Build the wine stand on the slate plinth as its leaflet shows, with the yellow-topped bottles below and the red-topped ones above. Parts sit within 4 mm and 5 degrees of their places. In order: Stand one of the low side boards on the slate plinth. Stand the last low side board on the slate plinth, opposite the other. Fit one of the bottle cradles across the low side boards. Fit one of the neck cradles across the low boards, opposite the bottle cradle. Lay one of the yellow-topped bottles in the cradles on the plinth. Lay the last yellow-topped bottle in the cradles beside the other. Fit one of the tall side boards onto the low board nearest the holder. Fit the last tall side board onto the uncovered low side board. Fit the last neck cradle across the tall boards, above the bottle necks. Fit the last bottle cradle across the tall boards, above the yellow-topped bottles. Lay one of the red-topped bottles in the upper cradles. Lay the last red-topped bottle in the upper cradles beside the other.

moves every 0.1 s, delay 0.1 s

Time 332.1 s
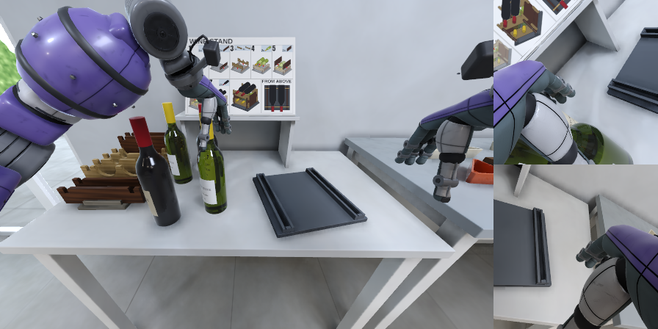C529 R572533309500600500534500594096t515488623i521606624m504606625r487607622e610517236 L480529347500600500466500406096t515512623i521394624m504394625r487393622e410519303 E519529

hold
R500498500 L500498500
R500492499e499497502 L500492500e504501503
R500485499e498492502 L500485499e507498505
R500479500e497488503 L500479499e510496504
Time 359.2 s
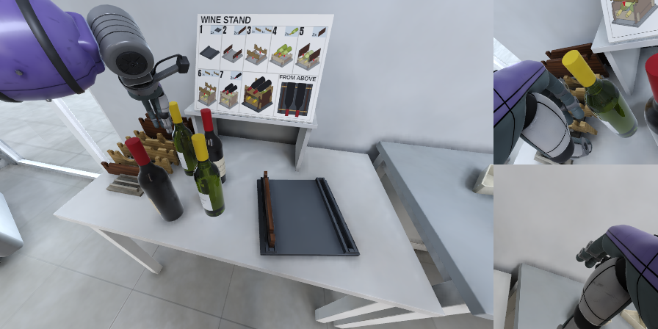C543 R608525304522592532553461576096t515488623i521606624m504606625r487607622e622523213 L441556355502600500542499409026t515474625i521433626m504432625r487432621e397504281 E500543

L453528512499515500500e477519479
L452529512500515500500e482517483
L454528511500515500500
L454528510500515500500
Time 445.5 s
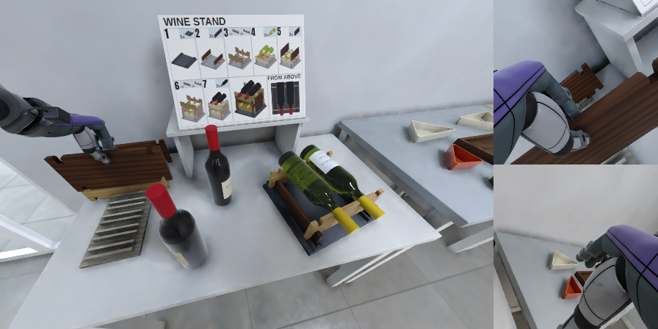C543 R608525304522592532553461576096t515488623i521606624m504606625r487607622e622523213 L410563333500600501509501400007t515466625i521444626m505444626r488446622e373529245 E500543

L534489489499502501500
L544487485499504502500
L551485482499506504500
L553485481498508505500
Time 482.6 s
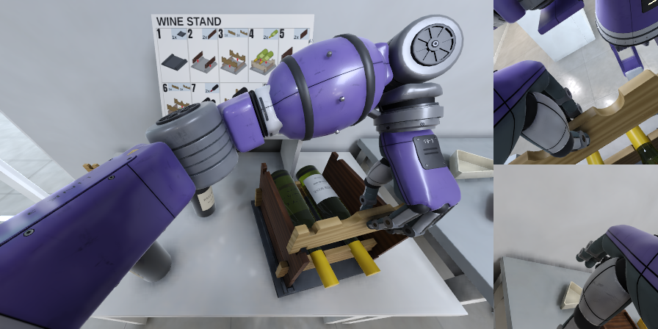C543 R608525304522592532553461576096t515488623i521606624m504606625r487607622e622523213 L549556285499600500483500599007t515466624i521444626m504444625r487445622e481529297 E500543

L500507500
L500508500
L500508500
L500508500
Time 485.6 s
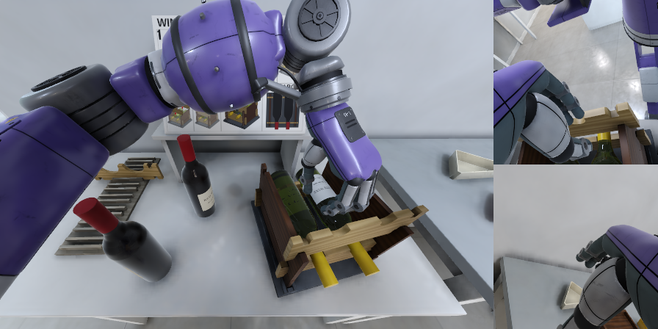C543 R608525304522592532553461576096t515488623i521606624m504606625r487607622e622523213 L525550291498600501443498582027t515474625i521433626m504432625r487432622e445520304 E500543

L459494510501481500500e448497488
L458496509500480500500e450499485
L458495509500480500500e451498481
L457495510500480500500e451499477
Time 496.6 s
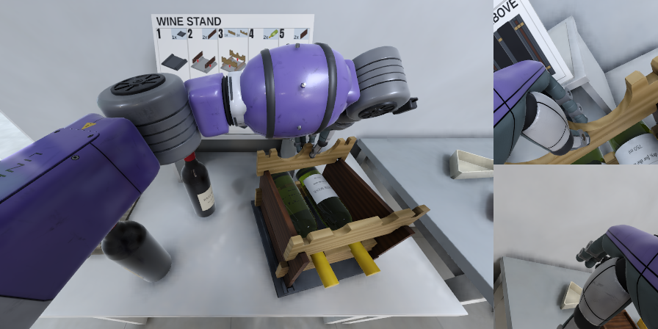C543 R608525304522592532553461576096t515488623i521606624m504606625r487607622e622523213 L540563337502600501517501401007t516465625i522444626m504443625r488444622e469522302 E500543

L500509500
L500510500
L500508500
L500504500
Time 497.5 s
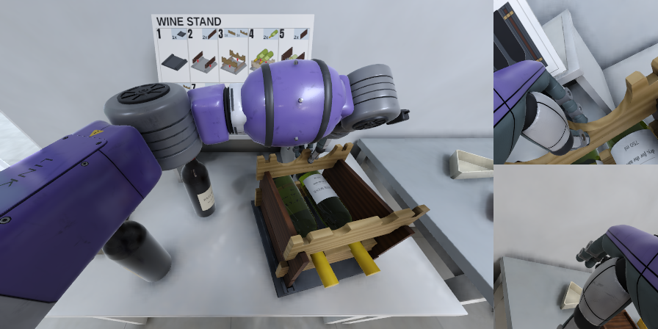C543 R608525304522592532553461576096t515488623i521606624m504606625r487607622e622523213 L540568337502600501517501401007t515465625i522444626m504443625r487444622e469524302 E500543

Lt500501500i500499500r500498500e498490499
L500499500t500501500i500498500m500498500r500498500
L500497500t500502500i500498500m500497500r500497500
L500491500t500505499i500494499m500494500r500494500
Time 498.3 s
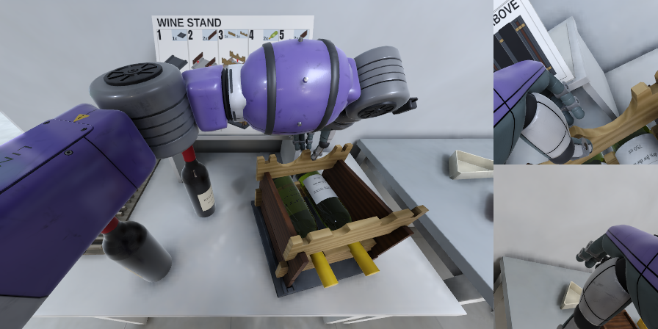C543 R608525304522592532553461576096t515488623i521606624m504606625r487607622e622523213 L540561337502600501517501401031t515477624i521431625m504430625r487432622e469517301 E500543

L473478487498503495500t500517500i500484500m500483500r500485500e461479503
L459485482497504493500t500517500i500483500m500483500r500482500e445487503
L452486478496505491500t500516500i500483500m500483500r500481499e434494501
L448490475496505491500t500514498i500488499m500485499r500484499e430502497
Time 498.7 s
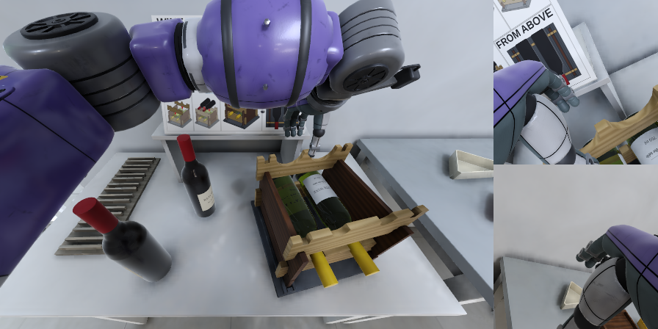C543 R608525304522592532553461576096t515488623i521606624m504606625r487607622e622523213 L530552332507600499513498401074t515498625i521409626m504408626r487410622e455508302 E500543

L447491475496505491500i500492498r500490500e430508492
L448492476496505491500t500504499m500496500r500495500e433509486
L447491476495505491500e432511479
L448491476495505492500e436514474
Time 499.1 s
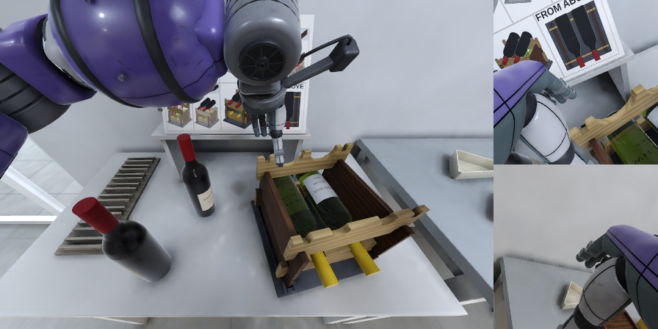C543 R608525304522592532553461576096t515488623i521606624m504606625r487607622e622523213 L510547322520598494506492400096t515511623i521397625m504393625r487394622e426510299 E500543

L447491476496505492500e436517467
L447492476496505491500e438517459
L447493476496505491500
L446494476496506490500
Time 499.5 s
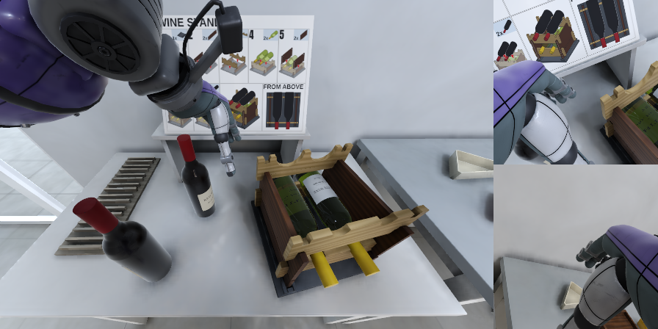C543 R608525304522592532553461576096t515488623i521606624m504606625r487607622e622523213 L489544312532594487497487401096t515512623i521396625m504393625r487393622e400516286 E500543

L446494477496506490500
L447497477496505490500
L449500477496504490500
L453503477497503490500
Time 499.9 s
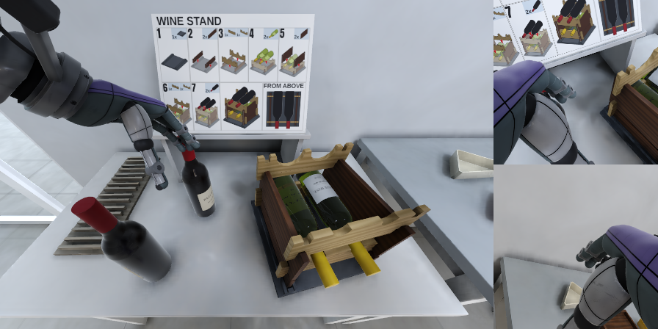C543 R608525304522592532553461576096t515488623i521606624m504606625r487607622e622523213 L467541302543588479488483402096t515512623i521396625m504393625r487393622e378522260 E500543

L456506478498502491500
L461510480499501492500
L463514483500500493500
L465519485501500493500
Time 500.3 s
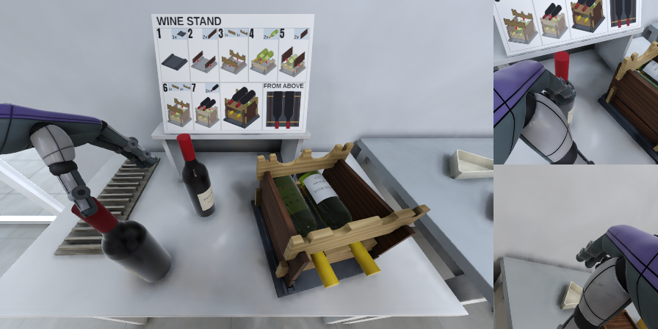C543 R608525304522592532553461576096t515488623i521606624m504606625r487607622e622523213 L449543293554580475482482403096t515512623i521396625m504393625r487393622e371523228 E500543

L466522488501500493500e507499452
L466526491502499492500e509502462
L465530495503499492500e508504469
L463536499504499492500e506509479
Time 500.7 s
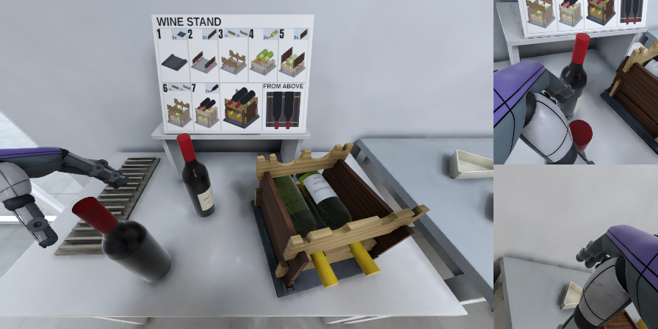C543 R608525304522592532553461576096t515488623i521606624m504606625r487607622e622523213 L435552289563574477481486403096t515512623i521396625m504393625r487393622e373522207 E500543

L463538503505500491500e503513490
L466541506505500491500e500514498
L470543507505499492500
L483535505504499494500
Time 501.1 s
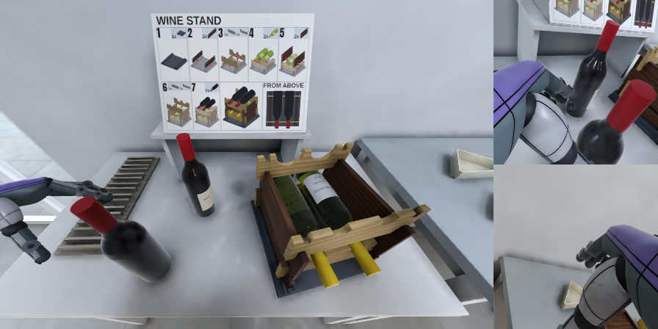C543 R608525304522592531553462576096t515488623i521606624m504606625r487607622e622523213 L421566289573566482481495402096t515512623i521396625m504393625r487393622e374527201 E500543

L494527502502500497500
L500514501501500499500
hold
hold
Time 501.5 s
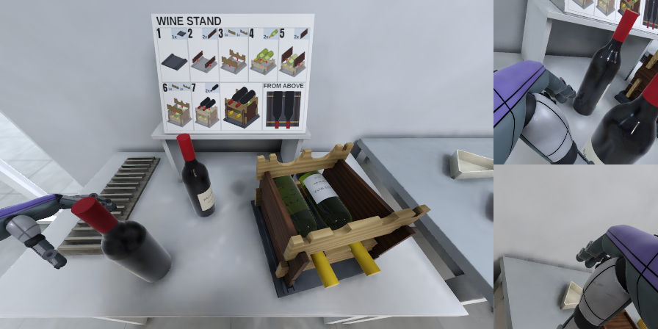C543 R608525304522592532553461576096t515488623i521606624m504606625r487607622e622523213 L417577291577562485481500402096t515512623i521396625m504393625r487393622e374530204 E500543

hold
L508507498t500495502i500504501m500505500r500505500
L517514496
L524519494m500505500r500505500
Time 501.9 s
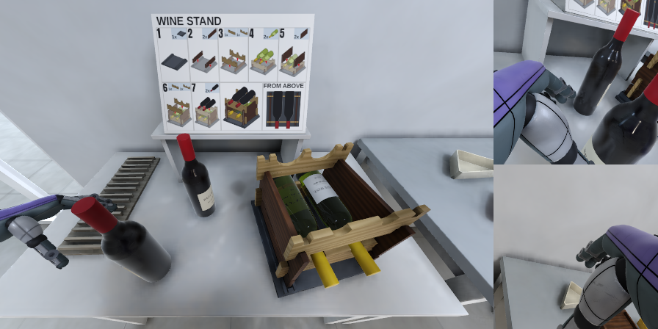C543 R608525304522592532553461576096t515488623i521606624m504606625r487607622e622523213 L418579291577562485482500402096t515511623i521398626m504395625r487395622e374530204 E500543

L526521494t500495500i500498499m500505500r500505500
L527522495t500496500m500505500r500505500
L526521495t500496500i500495498m500505500r500505500
L525519495t500496500i500492498m500505500r500505500
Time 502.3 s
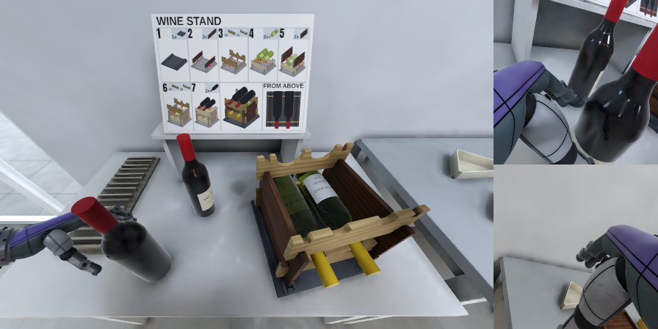C543 R608525304522592532553461576096t515488623i521606624m504606625r487607622e622523213 L428587289577562485481500402086t515504625i521405627m504402625r487402622e373530206 E500543

L521516496t500496500m500505500r500505500
L513511498t500496500i500494498m500505500r500505500
Lt500496500m500505500r500505500
L501501500t500496500m500505500r500505500
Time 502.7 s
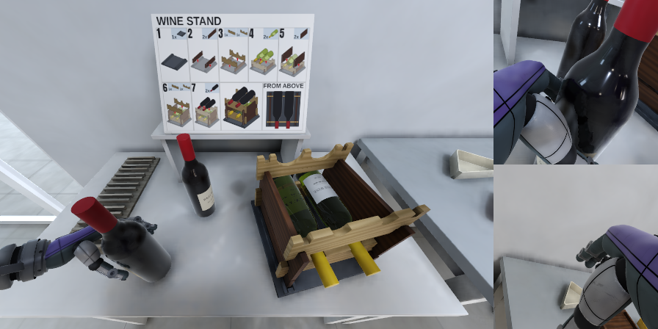C543 R608525304522592532553461576096t515488623i521606624m504606625r487607622e622523213 L436594287577562485481500402081t515499625i521398625m504408625r487409622e372531209 E500543

Lt500496500m499500500r500505500
L501501499t500501500r500500501
Lt500487500i500504501m500505500r500495500
L501501500t501471497i500513502m500510499
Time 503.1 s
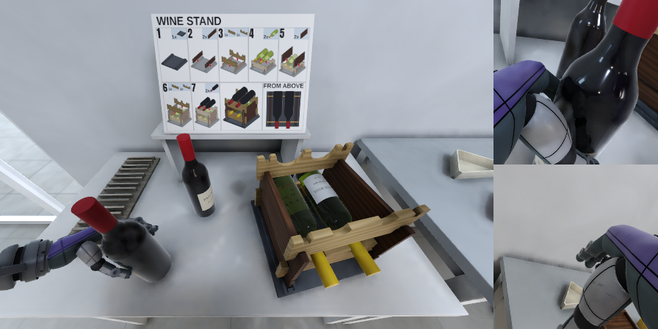C543 R608525304522592532553461576096t515488623i521606624m504606625r487607622e622523213 L437594287577562485482500402076t515496625i521400626m504410625r487413622e372531209 E500543

Lt502461493i500519502m501513498r500498499
Li500516502r500504500
Lt502460492i500516501m500514498r500506500
L500498499
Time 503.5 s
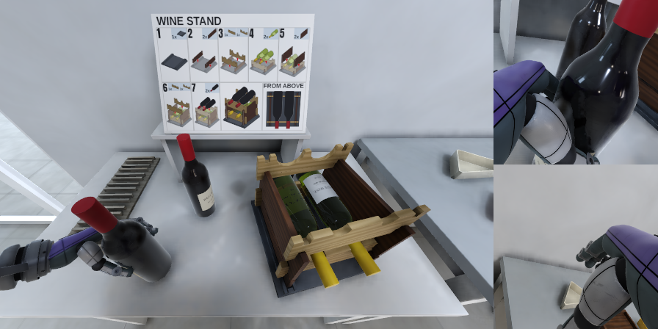C543 R608525304522592532553461576096t515488623i521606624m504606625r487607622e622523213 L437594287577562485482500402070t516494625i521406627m504411625r487410621e372531210 E500543

L500489499r500498500
L502477500501501501500
L509462505502505503500i500513501
L517454509504509505500t510460493r500502500
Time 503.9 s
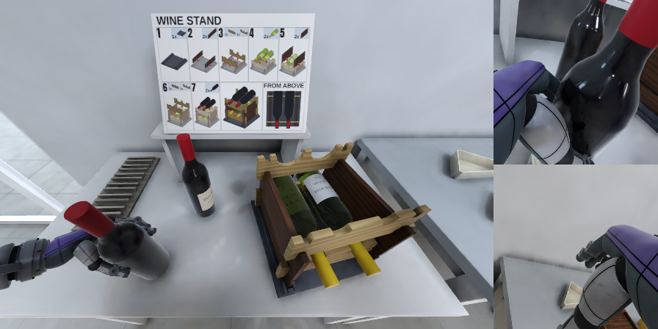C543 R608525304522592531553461576096t515488623i521606624m504606625r487607622e623523213 L437591287577562485481500402070t510494624i520407628m503411625r487411622e373529208 E500543

L525451514505512508500
L530454516506514510500
L533459516507515511500t510459493i500512501m501513499r500499500
L534463515508514511500
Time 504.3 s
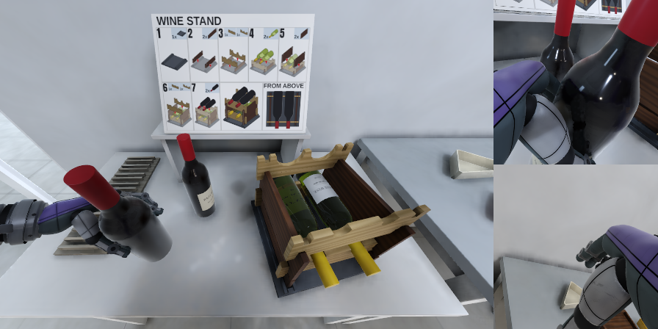C543 R608525304522592532553461576096t515488623i521606624m504606625r487607622e622523213 L446574291566571477465503406070t512495624i520407628m503412625r487412622e371526215 E500543

L536463514509513511500
L538464513509513511500
L540463511510513511500t506459492m500512498r500501500e506495558
L541465510510511511500e512487560
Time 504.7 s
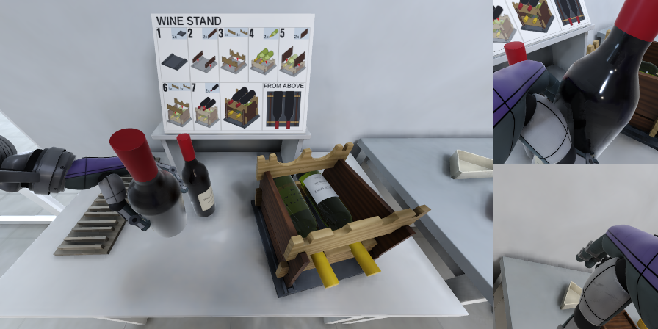C543 R608525304522592531553461576096t515488623i521606624m504606625r487607622e623523213 L461560296549584475446506416070t515495625i520407628m503412625r487411622e371526235 E500543

L542465508512510511500e519481559
L541468507512510511500r500499500e523479557
L541467507513510511500e529475554
L540471508514510511500e533471549
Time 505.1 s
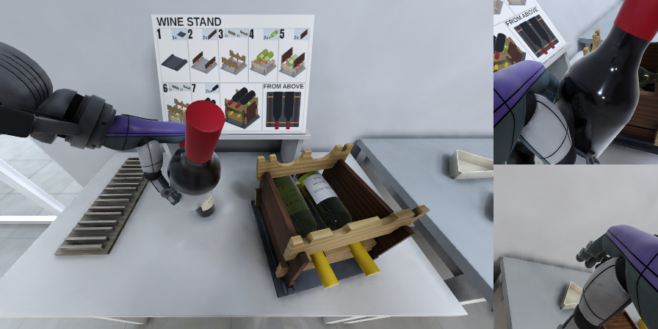C543 R608525304522592532553461576096t515488623i521606624m504606625r487607622e622523213 L475550300533593481434508425070t516495625i520407628m503412625r487412622e378521260 E500543

L541472509515509511500t504459492r500501500e537469545
L540476508514508511500e540471540
L540479508514508510500e543471534
L541482508515508510500t502459492i500511501m501511499r500499500e544470528
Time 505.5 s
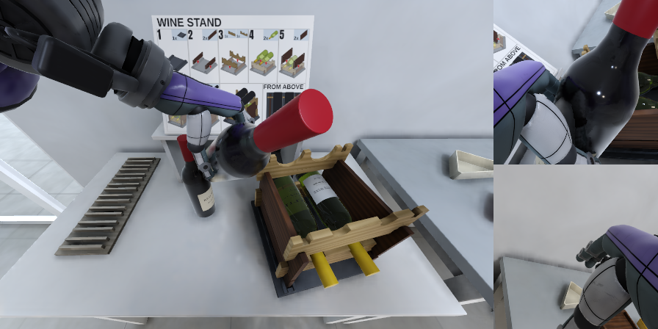C543 R608525304522592531553461576096t515488623i521606624m504606625r487607622e622523213 L493539304514599499422510438070t517495625i520407628m503413625r487412622e394509279 E500543

L543486509515509510500e549473526
L544491509515509510500e551476522
L547497509515509510500t501459492r500501500e553480520
L549501509516509510500e555482516
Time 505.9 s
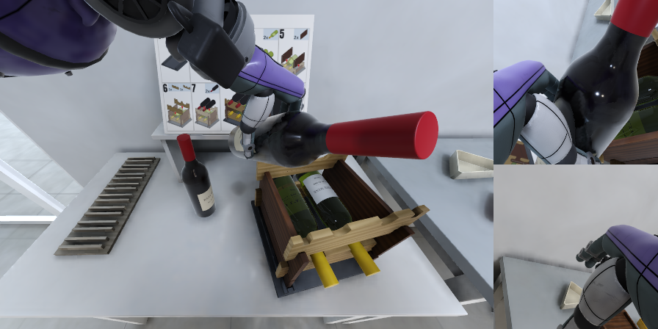C543 R608525304522592531553461576096t515488623i521606624m504606625r487607622e622523213 L510534308500598518414509450070t517495625i520407628m504413626r487411622e414498290 E500543

L549506509515509509500e555488513
L549509509515509509500e554492510
L548512509516509509500t500459492i500511501r500498500e554495507
L546514509516509509500e553497503
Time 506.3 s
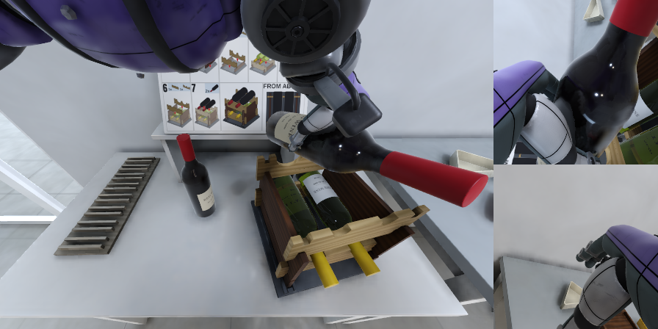C543 R608525304522592531553461576096t515488623i521606624m504606625r487607622e622523213 L530537313491592539407506464070t518495625i520407628m504413626r487412622e437493296 E500543

L545516509516509508500t499459492i500511501r500499500e550501501
L542519508515508507500r500504500e546511502
L532520506511507505500e534523506
L519519504507504503500r500501500e520528508
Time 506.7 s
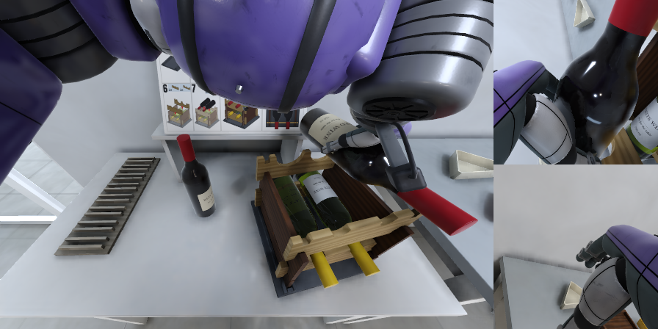C543 R608525304522592531553461576096t515488623i521606624m504606625r487607622e622523213 L549545317486579559403501476070t518495625i521407628m504413626r487411622e459494297 E500543

L507510503504502501500r500496500e508517505
Le501506502
L499496499
Lt498459492r500505500
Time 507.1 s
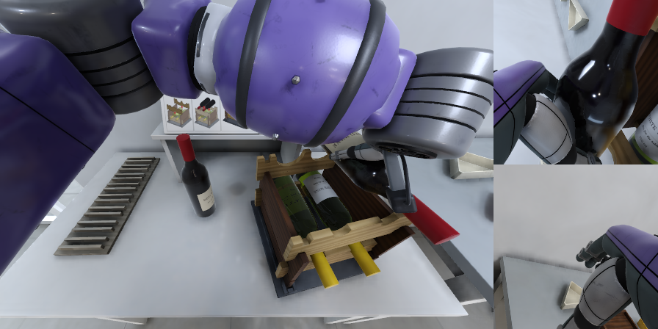C543 R608525304522592531553461576096t515488623i521606624m504606625r487607622e622523213 L554550319486575565402500480070t518495625i522407628m504413626r487410622e464502298 E500543

hold
L499501501r500502500
L499505502501499500500t497459492r500496500e501510503
L499509501e502514504
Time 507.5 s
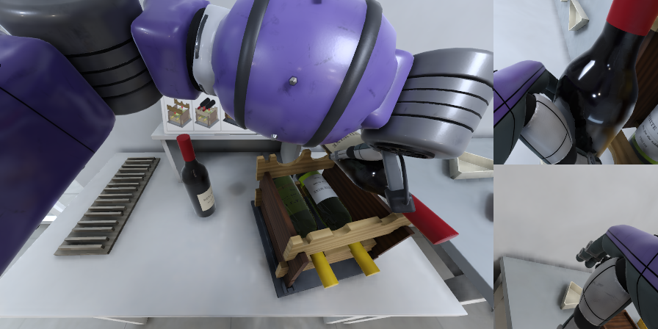C543 R608525304522592532553461576096t515488623i521606624m504606625r487607622e622523213 L554550319487575565402500480070t518495625i522407628m504413626r487414622e464502299 E500543

L500510499e501518505
L500512499i500510501r500503500e501520504
L500513498r500505500e500523505
L500510499r500502500e500521504
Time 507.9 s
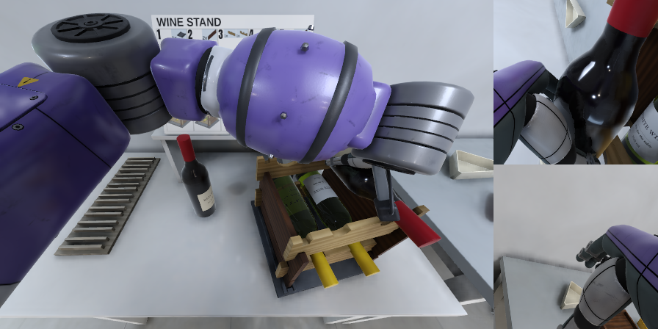C543 R608525304522592531553462576096t515488623i521606624m504606625r487607622e622523213 L554556320486575565402500479070t516495625i522407628m504412626r487411622e464510301 E500543

L500508498i499510501r500497500e502517502
L500507499e500515502
L500505498
L500505498t499459492r500502500
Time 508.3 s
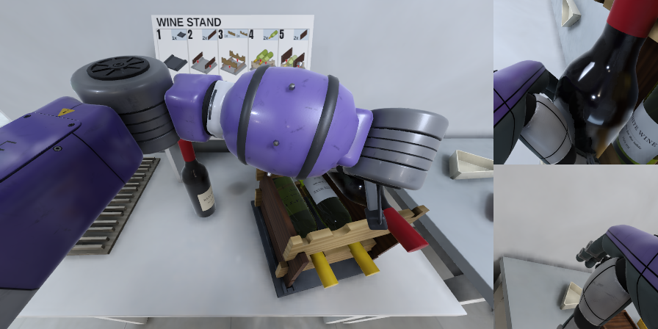C543 R608525304522592532553461575096t515488623i521606624m504606625r487607622e622523213 L554561320486574565402500479070t516495625i522407628m504412626r487411622e464518302 E500543

L500501498r500504500
L500501499r500502500
L500501499r500497500
hold
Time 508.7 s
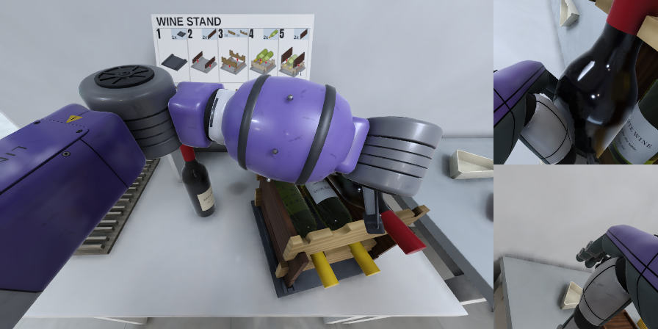C543 R608525304522592532553461576096t515488623i521606624m504606625r487607622e622523213 L554563319486574565402500479070t516495625i522407628m504412626r487414622e464520302 E500543

hold
L499502500t499469496i500508501m500509499r500501500
Lt500489500i500502501m500503500
L499501500t500501500i500499500m500499500r500501500
Li500499500m500499500r500498500
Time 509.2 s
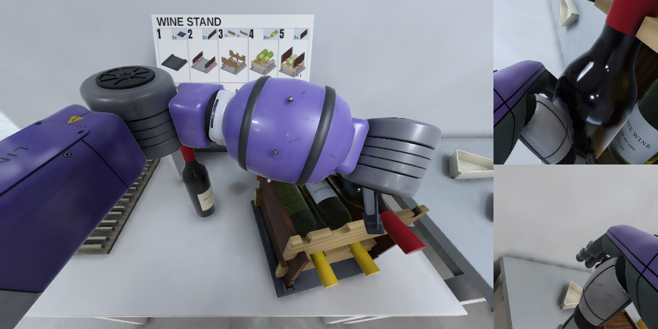C543 R608525304522592532553461576096t515488623i521606624m504606625r487607622e622523213 L554563320486574565402500479071t515496625i521406628m504412626r487411622e464520303 E500543

L500500500t500501500i500499500m500498500r500497500
L500498500t500502500m500498500r500496500
L500490500t500506500i501498500m500493500r500493500
L500482500t500509500i500493498m500492500r500493500
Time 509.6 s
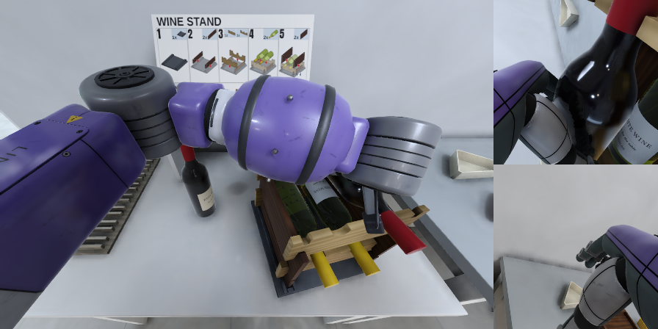C543 R608525304522592531553461576096t515488623i521606624m504606625r487607622e622523213 L554563319486574565402500479077t516499625i521405627m504409626r487408622e464520302 E500543

L500474500t500506500i500491498
L499470500t500504500i500492498m500495500r500495500
L493470499497498498500t500507498i500495498m500491499r500491500e491478498
L486474498494497496500e483475499
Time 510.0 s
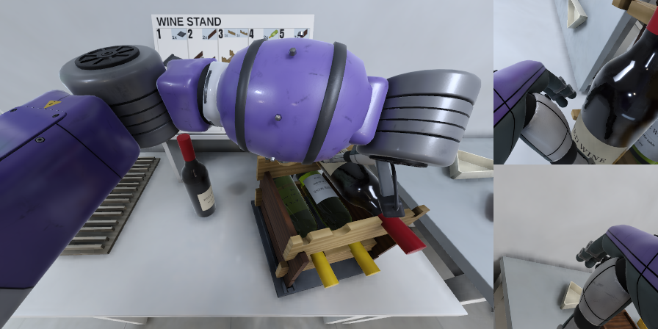C543 R608525304522592532553461576096t515488623i521606624m504606625r487607622e622523213 L553552319486575565402500479094t515507624i521396625m504400626r487399622e464515302 E500543

L476480496491496492500t500504499i500498499e470484501
L467487495488495490500m500499500
L461493495486494489500
L459497495485494488500
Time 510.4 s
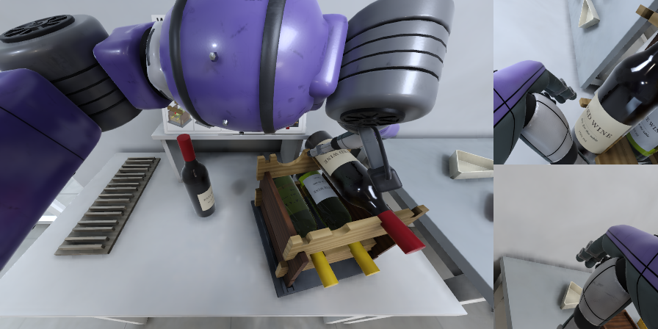C543 R608525304522592532553461576096t515488623i521606624m504606625r487607622e622523213 L543545317492584553404508472096t515513623i521399626m504393625r487393622e453509302 E500543

L458501495485494488500e448525499
L456502496485494488500
L452505496485494489500
L450507495485493489500
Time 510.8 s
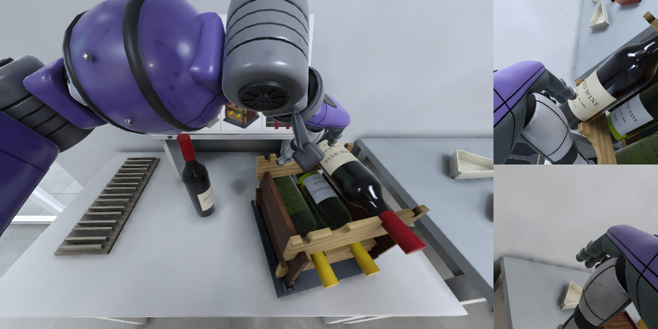C543 R608525304522592532553461576096t515488623i521606624m504606625r487607622e622523213 L525545315504594534409517462096t515512623i521399626m504394625r487393622e432518302 E500543

L450509494485493490500
L448511493484493490500
L450511492485494489500e443518461
L450512490485493489500
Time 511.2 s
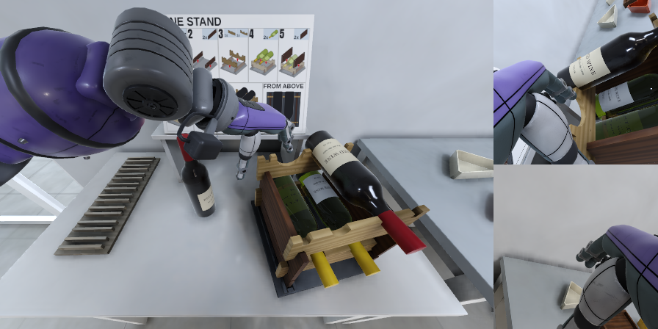C543 R608525304522592532553461576096t515488623i521606624m504606625r487607622e622523213 L505549312516598514416521449096t515512623i521399626m504394625r487393622e408528293 E500543

L450511488485493488500
L451512487485493488500
L451511487486493488500
L450512487486492489500
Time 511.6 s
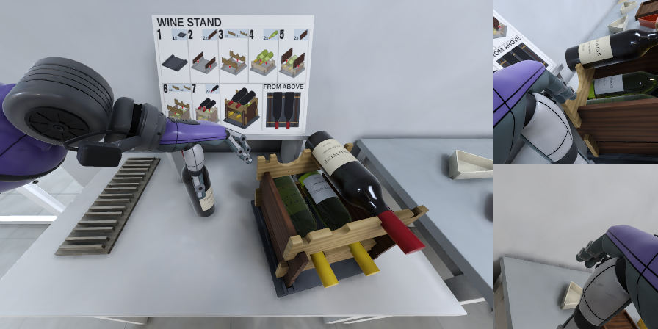C543 R608525304522592532553461576096t515488623i521606624m504606625r487607622e622523213 L485554306532595496426522437096t515512623i521399626m504394625r487393622e386534272 E500543

L451512489487491489500
L449513492488490488500
L450513496489490489500
L450514501489489489500
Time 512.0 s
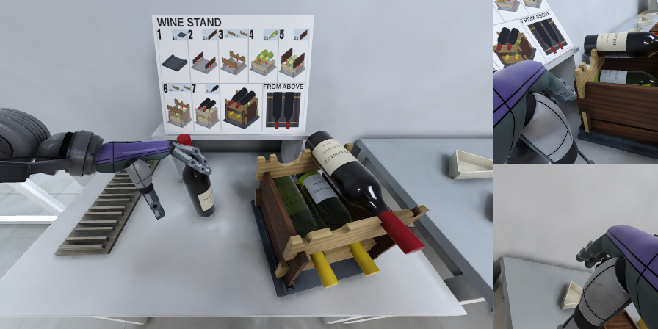C543 R608525304522592532553461576096t515488623i521606624m504606625r487607622e622523213 L465559302549586485439522424096t515512623i521399626m504394625r487393622e373531244 E500543

L455516509489488489500
L459518517490488489500
L464519525490488488500
L469521533489489488500
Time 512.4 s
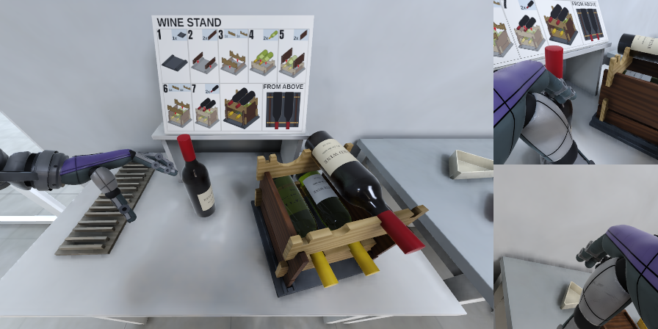C543 R608525304522592532553461576096t515488623i521606624m504606625r487607622e622523213 L447565307564574483456518412096t515512623i521399626m504394625r487393622e370525230 E500543

L475523541488489488500
L481524546488489489500
L488525548489490490500
L494524545490491491500e510524536
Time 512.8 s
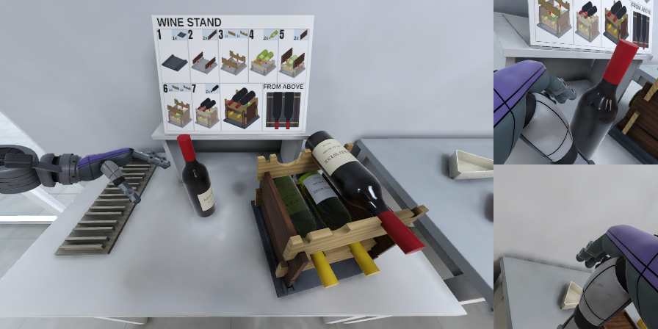C543 R608525304522592532553461576096t515488623i521606624m504606625r487607622e622523213 L438574324579559482472508404096t515512623i521399626m504394625r487393622e372532238 E500543

L501522535492493493500e510518530
L507516522495495496500
L507509510
L503503503499499500500
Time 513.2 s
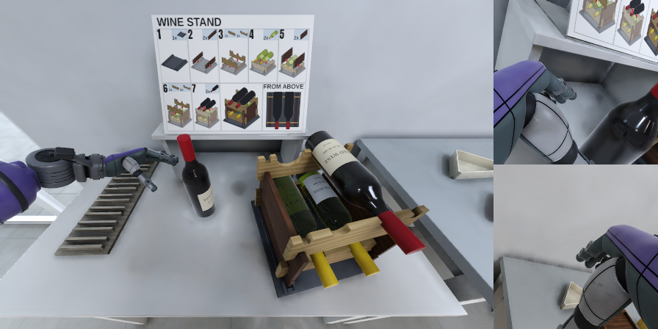C543 R608525304522592532553461576096t515488623i521606624m504606625r487607622e622523213 L439582336585550483481500402096t515512623i521399626m504394625r487393622e376540251 E500543

hold
hold
L509505498t500497501i500499500m500504500r500503500
L519511496t500495501i500502499m500506500r500505500
